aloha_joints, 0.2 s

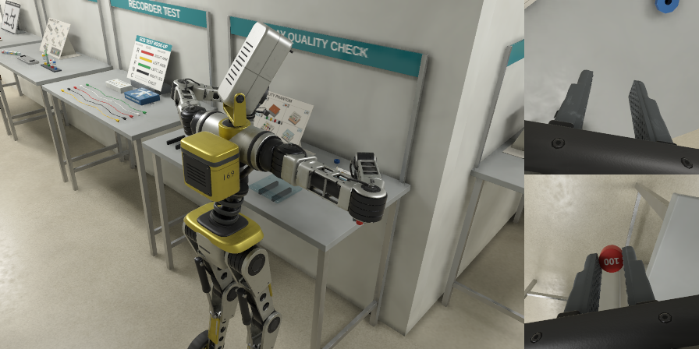R joints 81 100 -88 138 -97 85 16, 257 -368 135, 1 -4 -100, -38 93 -4, 22. L joints 99 66 -110 98 -88 78 -12, 440 355 115, 0 0 -100, -69 -72 0, 38. Torso joints 476. Base. Camera -840 -981 984, 62 61 -49, 70 -71 0
[1.720, 1.145, -1.912, 1.710, -1.536, 1.357, -0.214, 0.34, 1.411, 1.753, -1.542, 2.404, -1.685, 1.480, 0.272, 0.20, 0.476, 0.000, 0.000, 0.000]

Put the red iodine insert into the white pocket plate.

[1.719, 1.146, -1.912, 1.709, -1.535, 1.357, -0.215, 0.34, 1.399, 1.467, -1.515, 2.334, -1.718, 1.534, 0.232, 0.00, 0.476, 0.000, 0.000, 0.000]
